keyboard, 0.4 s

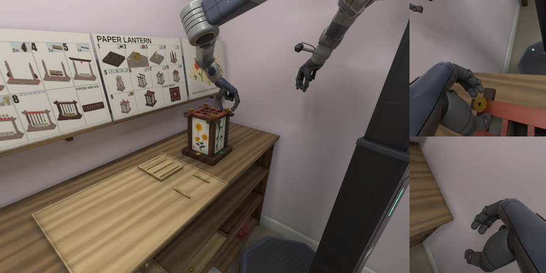R 456 170 947, 0 100 0, 3 0 100, 34, tips 15 23 125, 24 71 126, 6 71 125, -10 40 67, -21 39 60. L 113 266 910, 0 100 -1, -100 0 -3, 35, tips 15 -21 124, 23 -71 125, 6 -71 126, -10 -41 62, -22 -41 56. Base. Camera 498, 1 41 91, 100 -3 0

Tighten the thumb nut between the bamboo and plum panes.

L> a1 w1 q40 x1 ring 0 0 3 little 1 1 3
